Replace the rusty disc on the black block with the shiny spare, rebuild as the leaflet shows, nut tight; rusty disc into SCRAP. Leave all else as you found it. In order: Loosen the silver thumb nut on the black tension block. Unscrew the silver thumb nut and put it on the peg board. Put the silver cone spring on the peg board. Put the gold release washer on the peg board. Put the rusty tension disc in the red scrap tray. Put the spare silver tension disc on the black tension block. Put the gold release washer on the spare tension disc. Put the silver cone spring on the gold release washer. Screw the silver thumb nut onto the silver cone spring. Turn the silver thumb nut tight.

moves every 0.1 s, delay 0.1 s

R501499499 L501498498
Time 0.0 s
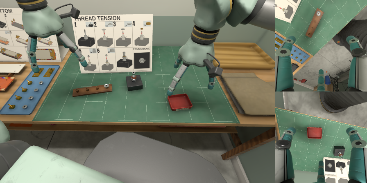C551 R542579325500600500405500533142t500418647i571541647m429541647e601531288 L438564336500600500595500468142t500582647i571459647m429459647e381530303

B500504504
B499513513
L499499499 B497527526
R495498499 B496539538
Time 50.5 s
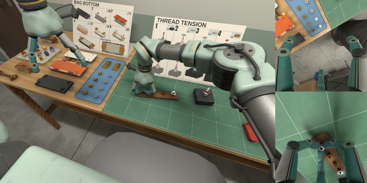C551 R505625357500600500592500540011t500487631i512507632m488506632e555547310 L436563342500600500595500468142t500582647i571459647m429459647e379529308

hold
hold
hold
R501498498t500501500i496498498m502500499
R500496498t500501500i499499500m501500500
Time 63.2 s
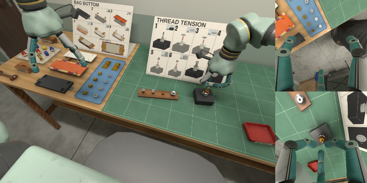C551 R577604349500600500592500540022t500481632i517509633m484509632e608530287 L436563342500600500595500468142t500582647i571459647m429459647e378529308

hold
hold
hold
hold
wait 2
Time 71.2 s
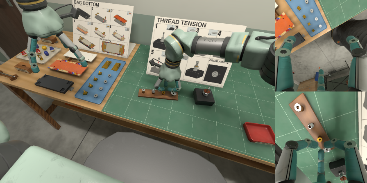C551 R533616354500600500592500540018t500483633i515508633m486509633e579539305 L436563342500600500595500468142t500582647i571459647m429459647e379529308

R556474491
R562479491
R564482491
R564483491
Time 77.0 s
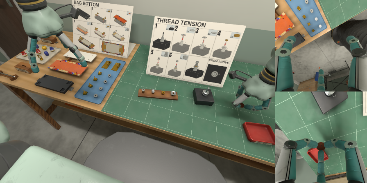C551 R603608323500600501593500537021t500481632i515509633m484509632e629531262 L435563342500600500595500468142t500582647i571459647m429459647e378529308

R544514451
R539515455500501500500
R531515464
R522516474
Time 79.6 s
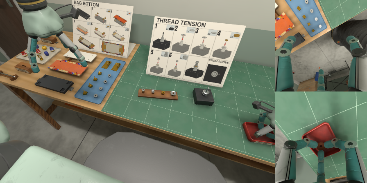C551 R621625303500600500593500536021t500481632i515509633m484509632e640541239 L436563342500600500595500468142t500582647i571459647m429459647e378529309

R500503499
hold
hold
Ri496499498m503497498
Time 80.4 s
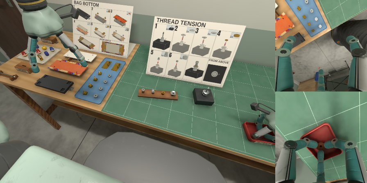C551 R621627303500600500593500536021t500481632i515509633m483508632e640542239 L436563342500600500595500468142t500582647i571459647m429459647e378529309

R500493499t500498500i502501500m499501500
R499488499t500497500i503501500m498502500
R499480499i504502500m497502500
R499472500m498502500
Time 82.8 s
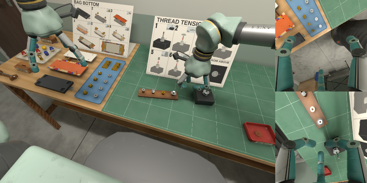C551 R551603348500600499592500539029t500477633i519511633m480511632e596529295 L436563342500600500595500468142t500582647i571459647m429459647e379528308

R482533511
R491529505
R497520501
R499512499
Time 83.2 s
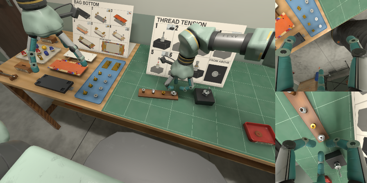C551 R543613353500600500592500540029t500477633i519511633m480511632e588537301 L436563342500600500595500468142t500582647i571459647m429459647e379528308

R500506499
hold
hold
hold
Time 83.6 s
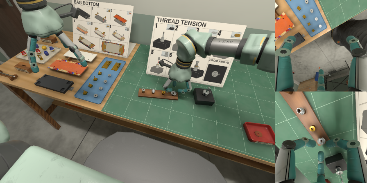C551 R542617353500600500592500540029t500477633i519511633m480511632e587539302 L436563342500600500595500468142t500582647i571459647m429459647e379528308

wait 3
R502498498
hold
hold
R501499498
hold
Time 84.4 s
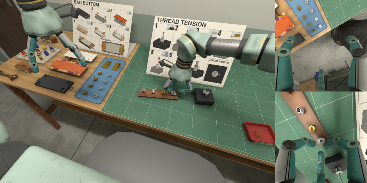C551 R542617353500600500592500540029t500477633i519511633m480511632e588539302 L436563342500600500595500468142t500582647i571459647m429459647e379528308

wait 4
R501502498t500499500i502501500m499501500
R501506498
R501511498
R500515498t500499500
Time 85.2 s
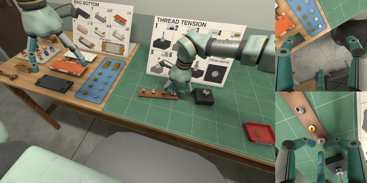C551 R543618353500600500592500540032t500476633i521512633m479512632e588540302 L436563342500600500595500468142t500582647i571459647m429459647e379528308

R500516498
R500514499
R501509499
R501506499
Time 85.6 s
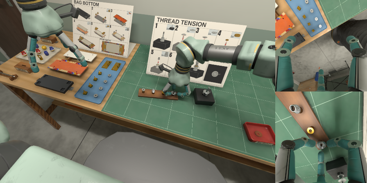C551 R542623353500600500592500540033t500476633i521512633m479512632e587543302 L436563342500600500595500468142t500582647i571459647m429459647e379528308

hold
hold
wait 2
Rt500506500i495498500m504498500
hold
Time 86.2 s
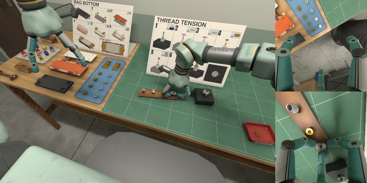C551 R543625353500600500592500540033t500475633i521512633m479512632e587544302 L436563342500600500595500468142t500582647i571459647m429459647e379528308

Ri495497500m504498500
Rt500504500i496497500m504498500
Rt500498500i500499500m504498500
R500499498t500500499i498499498m502499499
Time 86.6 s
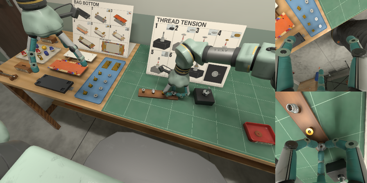C551 R543625353500600500592500540023t500481633i517510633m483510633e587544302 L436563342500600500595500468142t500582647i571459647m429459647e379528308

Rt500502497i495497496m504498496
Rt500503498m504498497
Rt500503499i495497498
hold
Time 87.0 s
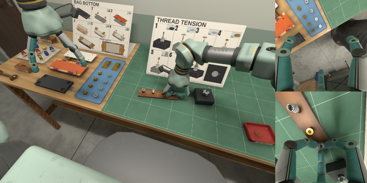C551 R543625353500600500592500540021t500481632i516509632m484509631e587544302 L436563342500600500595500468142t500582647i571459647m429459647e379528308

R500497499
R501494499
R501489499
R501484499
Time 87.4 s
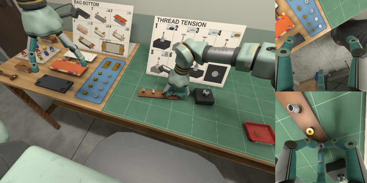C551 R542624353500600500592500540021t500481632i516509632m484509632e587544302 L436563342500600500595500468142t500582647i571459647m429459647e379528308

R501478498t500503498
R503471498
R509463498
R519457496
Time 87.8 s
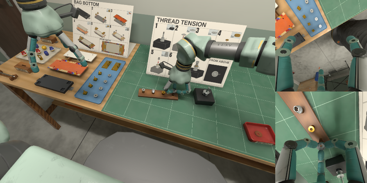C551 R543618353500600500592500540021t500481632i516509633m484509632e588540301 L436563342500600500595500468142t500582647i571459647m429459647e379528308

R532456495
R545461493
R555469492
R561477491
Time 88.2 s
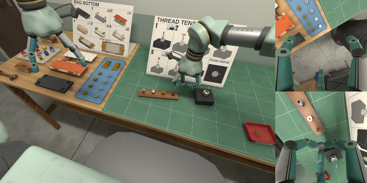C551 R551605352500600501592500540021t500481632i516509633m484509632e594531297 L436563342500600500595500468142t500582647i571459647m429459647e379528308

R560484491
R555489492
R544495493
R532501495
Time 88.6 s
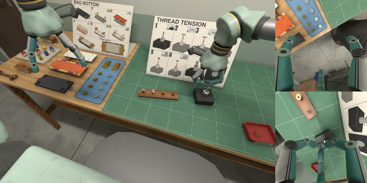C551 R570599350499600500592500540021t500481632i516509633m484509632e605527289 L436563342500600500595500468142t500582647i571459647m429459647e379528308

R520505496
R511506498500500499500
R504505498
hold
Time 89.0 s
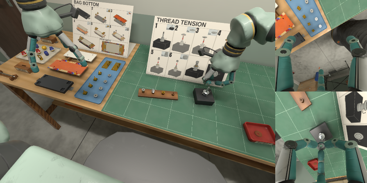C551 R578600349500600500592500540021t500481632i516509633m484509632e609528286 L436563342500600500595500468142t500582647i571459647m429459647e379529308

hold
hold
hold
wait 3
R501500499i495496496m503498499
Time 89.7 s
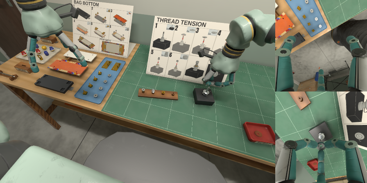C551 R578601349500600500592500540021t500481632i516509633m484509632e609528286 L436563342500600500595500468142t500582647i571459647m429459647e379529308

R501502499
R501505499
R501506499
R501507499
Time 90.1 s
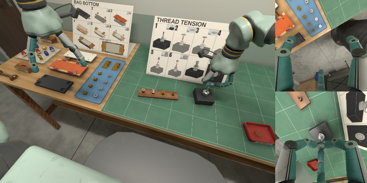C551 R578602349500600500592500540021t500481632i516509632m484509632e609529286 L436563342500600500595500468142t500582647i571459647m429459647e379529308

R501506499
R501506499
R500506499i496496497
R500507498
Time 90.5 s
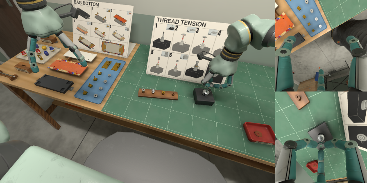C551 R579605349500600500592500540021t500481632i516509632m484509632e609530287 L436563342500600500595500468142t500582647i571459647m429459647e379529308

R500507498
R501507498
R501506499
R501506499
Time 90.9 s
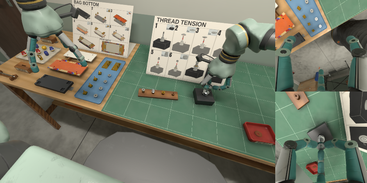C551 R578607349500600500592500540021t500481632i516509632m484509632e609532287 L436563342500600500595500468142t500582647i571459647m429459647e379529308

hold
hold
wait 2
R500501498
R500502498
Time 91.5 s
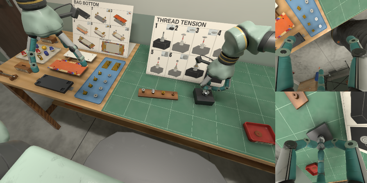C551 R579609349500600500592500540021t500481632i516509632m484509632e609533287 L436563342500600500595500468142t500582647i571459647m429459647e379529308

R500505498
R501506499
R501508499
R501510498
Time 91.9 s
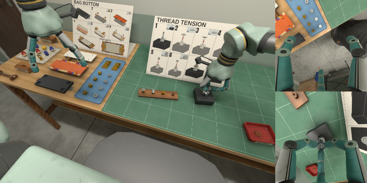C551 R578610349500600500592500540021t500481632i516509632m484509632e609534287 L436563342500600500595500468142t500582647i571459647m429459647e379529308

R501513498
R501515498i496497498m502499501
R501516498i495498498m504498500
R501516498
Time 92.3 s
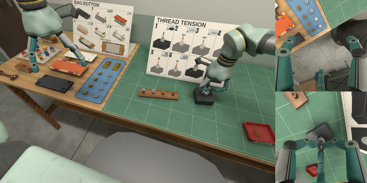C551 R579611350500600501592499540021t500480632i516508631m484508629e609535288 L436563342500600500595500468142t500582647i571459647m429459647e379529309

R500504500m505497497
R500499498t500504498i494497497m506497496
Ri493497496m507497495
Rt500503498i494498497m505497496
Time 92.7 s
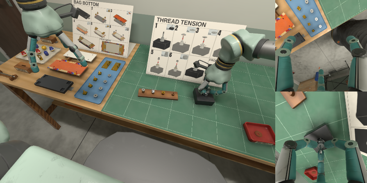C551 R578615349500600500592500540021t500481632i516508632m484509632e609537288 L436563342500600500595500468142t500582647i571459647m429459647e378528308

hold
hold
Rt500503499
Rt500502500i497499499m503498499
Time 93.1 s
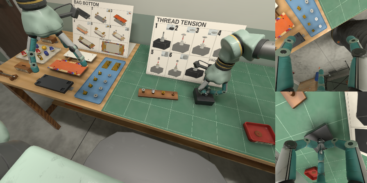C551 R579615349500600500592500540021t500481632i516508632m484509632e609537288 L436563342500600500595500468142t500582647i571459647m429459647e379529308

R501497499t500501500i500499500m501500500
R501495499t500498500i501501500m499501500
R501492499t500497500i503502500m497502500
R500486499t500497500i503502500
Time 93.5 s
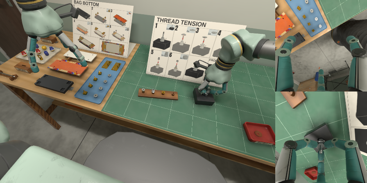C551 R579615349500600500592500540021t500481632i516508632m484509632e609537288 L436563342500600500595500468142t500582647i571459647m429459647e379529308

R500480498t500498500i503502500m497502500
R499475498
R497472499t500499500i501501500m499501500
R490475500
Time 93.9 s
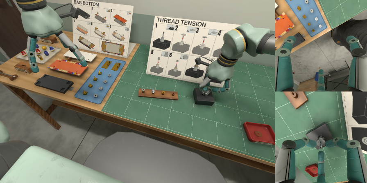C551 R578610349500600500592500540028t500478632i519510632m481511632e609533287 L436563342500600500595500468142t500582647i571459647m429459647e379529308

R478481502
R463491503
R449501504
R440508505
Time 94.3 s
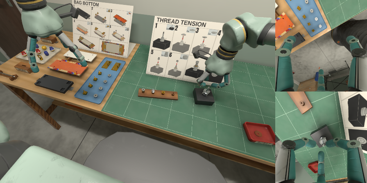C551 R573603350500600500592500540029t500477632i520511632m481511632e606530289 L436563342500600500595500468142t500582647i571459647m429459647e378529308

R436512506
R435514506
R435515506
R439516505
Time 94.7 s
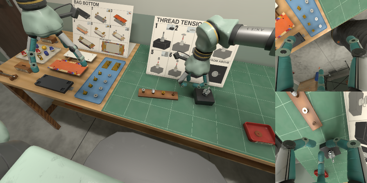C551 R553607352500600500592500540029t500477632i520511632m481511632e594532297 L436563342500600500595500468142t500582647i571459647m429459647e379529308

R446516505
R458516504
R471515502
R483513501
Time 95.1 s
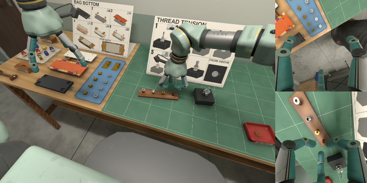C551 R535612354501600500592500540029t500477632i520511632m481511632e581536304 L436563342500600500595500468142t500582647i571459647m429459647e379528308

R492510499
R497507498
hold
hold
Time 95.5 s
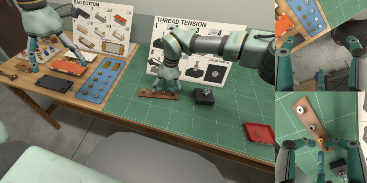C551 R530616355500600500592500540029t500477632i520511632m481511632e578539305 L436563342500600500595500468142t500582647i571459647m429459647e379528308

hold
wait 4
R500502499t500502500i499500500m501499500
R500505499t500504498i496498498m503498498
R500511498t500501500i499500500m500499500
